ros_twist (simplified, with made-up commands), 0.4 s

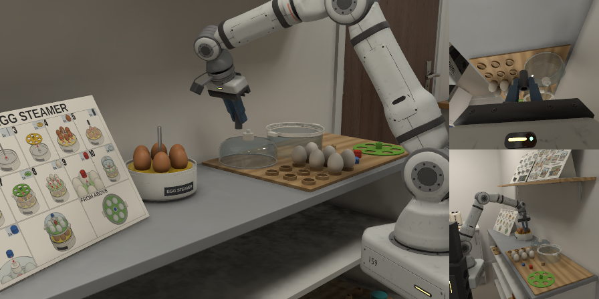R 282 -491 170, -43 -15 -89, 33 -95 0, 19. Base. Camera 998 974 477, -41 -88 -24, -91 42 0

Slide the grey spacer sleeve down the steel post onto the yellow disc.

twist: {linear: {x: 0.237, y: 0.035, z: 0.045}, angular: {x: 0.00, y: 0.00, z: 0.00}}
gripper: {position: 0.000}
cmd_vel: {linear: {x: 0.000, y: 0.000}, angular: {z: 0.000}}
